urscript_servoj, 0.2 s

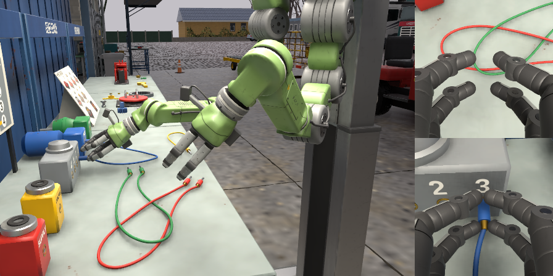R joints -16 1 43 50 -15 -44 131, 738 -78 64, 87 -3 -49, -3 -100 1, 0, tips 18 -8 145, 18 8 145, -18 11 146, -18 -11 146. L joints 46 -5 57 75 93 -138 89, 510 416 181, 58 -29 -76, -45 -89 0, 16, tips 18 16 147, 18 -16 147, -18 -16 146, -18 16 147. Torso joints 736. Base. Camera 597 1068 427, -21 -94 -28, -98 22 -1
servoj([-0.2803, 0.0201, 0.7563, 0.8719, -0.2595, -0.7611, 2.2894]) # right
rq_move(255) # right
set_thumb([0.018, -0.008, 0.145]) # right
set_index([0.018, 0.008, 0.145]) # right
set_middle([-0.018, 0.011, 0.146]) # right
set_ring([-0.018, -0.011, 0.146]) # right
servoj([0.8001, -0.0832, 0.9906, 1.3078, 1.6201, -2.4029, 1.5529]) # left
rq_move(222) # left
set_thumb([0.018, 0.016, 0.147]) # left
set_index([0.018, -0.016, 0.147]) # left
set_middle([-0.018, -0.016, 0.146]) # left
set_ring([-0.018, 0.016, 0.147]) # left
set_torso([0.736])
set_base([0.000, 0.000, 0.0000])

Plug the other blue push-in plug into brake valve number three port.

servoj([-0.2842, -0.0518, 0.8603, 0.9279, -0.1544, -0.8931, 2.2598]) # right
rq_move(224) # right
set_thumb([0.018, -0.016, 0.147]) # right
set_index([0.018, 0.016, 0.146]) # right
set_middle([-0.018, 0.018, 0.147]) # right
set_ring([-0.018, -0.018, 0.148]) # right
servoj([0.7008, -0.0919, 1.0183, 1.2634, 1.6892, -2.4439, 1.5177]) # left
set_middle([-0.018, -0.017, 0.147]) # left
set_base([0.000, 0.000, 0.0002])
